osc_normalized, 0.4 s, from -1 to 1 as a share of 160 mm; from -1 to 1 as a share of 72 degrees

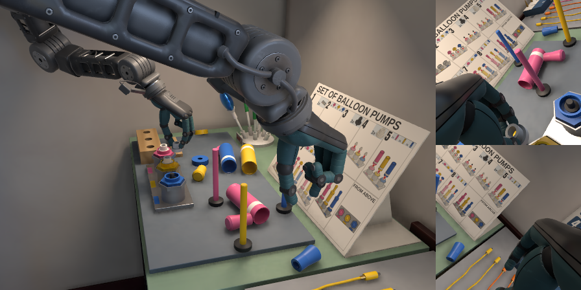R 524 -490 1014, -1 1 -100, 96 27 -1, 14, tips 15 26 124, 15 68 125, 7 43 74, -10 40 66. L 429 28 901, 0 0 -100, -87 49 0, 11, tips 15 -32 124, 23 -60 125, 7 -56 125, -10 -43 55. Base. Camera 282 -913 1285, 25 89 -38, 96 -27 -1

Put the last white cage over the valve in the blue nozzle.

[0.000, 0.000, 0.000, 0.000, 0.000, 0.000, 0.70, 0.000, 0.000, 0.000, 0.000, 0.000, 0.000, 0.000, 0.000, 0.000, 0.000, 0.000, 0.000, -0.164, -0.449, -0.013, -0.001, 0.001, -0.246, 0.99, 0.000, 0.000, 0.000, 0.000, 0.000, 0.000, 0.000, 0.000, 0.000, 0.000, 0.000, 0.000, 0.000, 0.000, 0.000]
